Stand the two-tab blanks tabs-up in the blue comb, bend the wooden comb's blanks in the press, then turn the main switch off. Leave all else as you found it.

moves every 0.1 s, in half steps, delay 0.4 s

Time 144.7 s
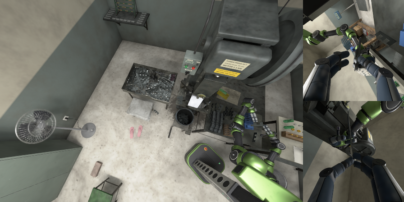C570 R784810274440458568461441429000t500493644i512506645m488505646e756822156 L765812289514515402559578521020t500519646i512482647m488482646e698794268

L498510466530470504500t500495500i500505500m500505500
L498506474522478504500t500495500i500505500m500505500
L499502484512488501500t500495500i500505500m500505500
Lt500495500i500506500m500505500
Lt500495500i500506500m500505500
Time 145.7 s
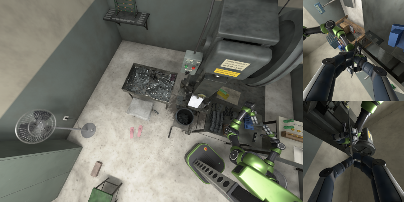C570 R784810274440458568461441429000t500493644i512506645m488505646e756822156 L766815284530533411552573544000t500509646i512493648m488492647e692808258

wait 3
Rt500517491i500484492m500482491
R500496498t500506497i500494497m500494497 L498496498
Rt500499500i500501500m500501500
R502498494t500498500i500502500m500502500 L498496500
R511504483496502502500t500497500i500503500m500503500 L497494510506498502500
R522512470490504505500t500497500i500504500m500504500 L501494520512498505500
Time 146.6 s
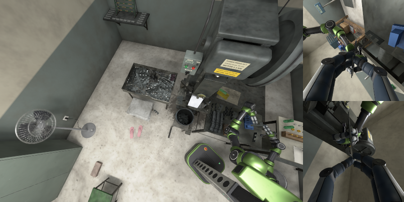C570 R784810274440458568461441429000t500493644i512506646m488505646e756822156 L766815284530533410552573544000t500506644i512493646m488494646e692808258

R525518466477508508500t500493501i500506501m500508500 L509506519523496510500
R525520466467512514500i500506501 L519524509533494512500
R522520470461516515500t500496501 L528538502539492515500
R520520469459518517500 L530544496543492517500
R520520471457520517500 L532546496545492517500
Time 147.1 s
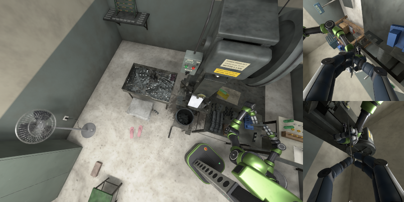C570 R786811272441459570461439431003t500489644i512510646m488509647e756823155 L765814285531535411551573546000t500506644i512493646m488493646e693808258

R520520471457520519500 L532548496545492519500
R520520471457518519500 L532550496545492519500
R522520474457518519500 L532550498545492517500
R522518474457518519500 L532550496545492517500
R520520473457518517500 L530550496545492517500
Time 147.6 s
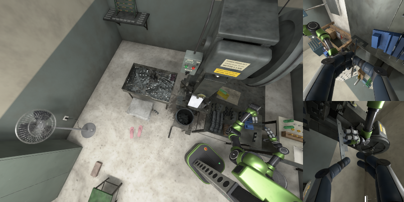C570 R790816266453473584462420453015t500483645i512515647m488516647e752826148 L770822287530559425541563566000t500506644i512493646m488493646e696809255

R520524473457518517500 L530550496545492517500
R518528475457518517500 L530550496545492517500
R518538477457518519500 L530556498545492517500
R518550477455518519500 L528560504543492517500
R518564479455518519500 L519560509539494515500
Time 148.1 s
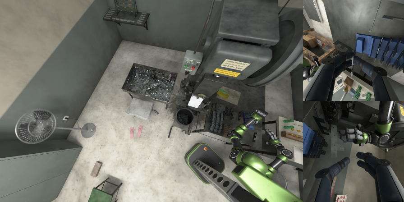C570 R795821262466495594470406484015t500483645i512515647m488516647e751828145 L777833288524582448530545584000t500506644i512494646m488493646e700812246

R515570481457518517500 L511556513531496512500
R513568483461516515500 L503540510
R509558487467514512500 L502522506510498505500t500477487m500521489
R505538490
R502518494490504505500
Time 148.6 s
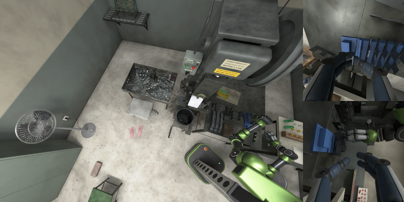C570 R799830257477520595482403517015t500483645i512515647m488516647e752827147 L783845289515596476521521596000t500506644i512494646m488493646e703814238

R500506496496502502500
hold
hold
R498498500
hold
